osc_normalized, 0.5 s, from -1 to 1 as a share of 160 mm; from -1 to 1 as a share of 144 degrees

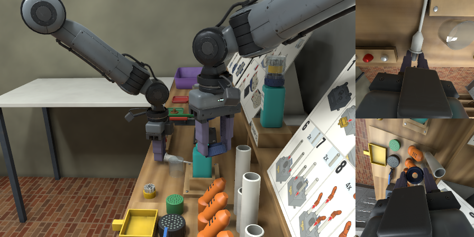R 126 -155 193, 0 -1 -100, 85 -52 1, 45. L 290 129 25, 0 -1 -100, -94 -35 0, 20. Base. Camera -409 -442 477, 77 54 -34, 57 -82 -3

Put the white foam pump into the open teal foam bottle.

[0.000, 0.000, 0.000, 0.000, 0.000, 0.000, 0.30, 0.000, 0.002, -0.006, 0.000, 0.000, 0.000, 0.84, 0.000, 0.000, 0.000]
